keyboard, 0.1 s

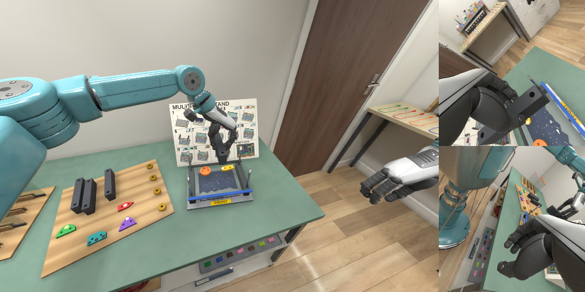R 390 326 204, 0 100 0, -100 0 4, 26, tips 16 26 125, 24 67 126, 6 68 126. L 4 316 386, -12 99 -4, -97 -13 -23, 19, tips 15 -28 125, 24 -62 126, 6 -63 125. Base. Head 4 39. Camera 557, 0 63 77, 100 0 0

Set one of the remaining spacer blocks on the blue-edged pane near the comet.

R> x1 L> d22 f4 s3 e1 x15
